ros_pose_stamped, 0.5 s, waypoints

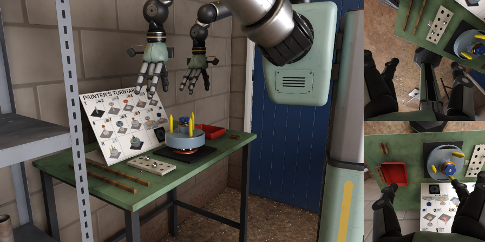R 453 -168 266, 0 0 -100, 16 99 0, 117, tips 0 -69 145, 23 102 129, 0 66 147, -23 102 129. L 445 197 308, 2 -2 -100, 14 -99 3, 116, tips 0 69 147, 23 -102 130, 0 -64 150, -23 -102 130. Base. Camera -15 979 425, 42 -87 -24, -90 -43 -1
right_pose: {position: {x: 0.4528, y: -0.1681, z: 0.2665}, orientation: {x: -0.080, y: -0.997, z: 0.000, w: 0.002}}
right_gripper: {position: 0.1172}
right_thumb: {thumb_x: 0.0000, thumb_y: -0.0686, thumb_z: 0.1454}
right_index: {index_x: 0.0230, index_y: 0.1020, index_z: 0.1294}
right_middle: {middle_x: 0.0000, middle_y: 0.0663, middle_z: 0.1471}
right_ring: {ring_x: -0.0230, ring_y: 0.1020, ring_z: 0.1294}
left_pose: {position: {x: 0.4454, y: 0.1968, z: 0.3078}, orientation: {x: 0.997, y: 0.072, z: 0.010, w: 0.012}}
left_gripper: {position: 0.1157}
left_thumb: {thumb_x: 0.0000, thumb_y: 0.0695, thumb_z: 0.1470}
left_index: {index_x: 0.0230, index_y: -0.1015, index_z: 0.1300}
left_middle: {middle_x: 0.0000, middle_y: -0.0640, middle_z: 0.1498}
left_ring: {ring_x: -0.0230, ring_y: -0.1015, ring_z: 0.1300}
base: {forward: 0.0000, left: 0.0000, turn_left: 0.000}

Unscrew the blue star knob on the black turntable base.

right_pose: {position: {x: 0.4753, y: -0.0923, z: 0.2155}, orientation: {x: -0.363, y: -0.932, z: 0.002, w: 0.001}}
right_gripper: {position: 0.0841}
right_thumb: {thumb_x: 0.0000, thumb_y: -0.0545, thumb_z: 0.1455}
right_index: {index_x: 0.0230, index_y: 0.1020, index_z: 0.1290}
right_middle: {middle_x: 0.0000, middle_y: 0.0455, middle_z: 0.1469}
right_ring: {ring_x: -0.0230, ring_y: 0.1020, ring_z: 0.1290}
left_pose: {position: {x: 0.4552, y: 0.1916, z: 0.2721}, orientation: {x: 0.932, y: 0.354, z: 0.029, w: 0.078}}
left_gripper: {position: 0.0853}
left_thumb: {thumb_x: 0.0000, thumb_y: 0.0525, thumb_z: 0.1486}
left_index: {index_x: 0.0230, index_y: -0.0998, index_z: 0.1316}
left_middle: {middle_x: 0.0000, middle_y: -0.0398, middle_z: 0.1505}
left_ring: {ring_x: -0.0230, ring_y: -0.0998, ring_z: 0.1316}
base: {forward: 0.0002, left: 0.0001, turn_left: 0.000}
